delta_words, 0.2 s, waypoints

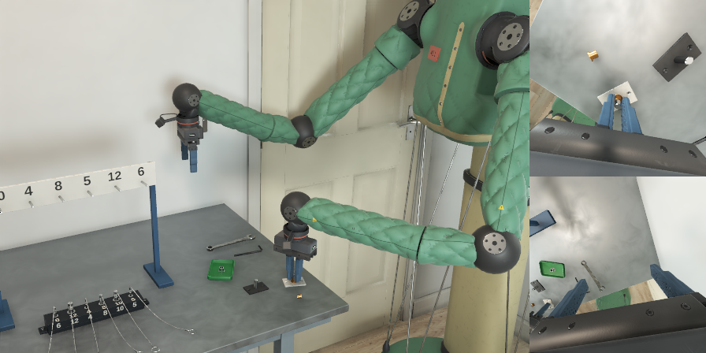R -231 664 1814, 0 100 0, -33 0 94, 110. L 92 879 1488, -1 100 0, -85 0 52, 13. Camera 901, 0 36 93, 100 -1 0

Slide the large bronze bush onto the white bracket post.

R right 0 L down 1 open 19
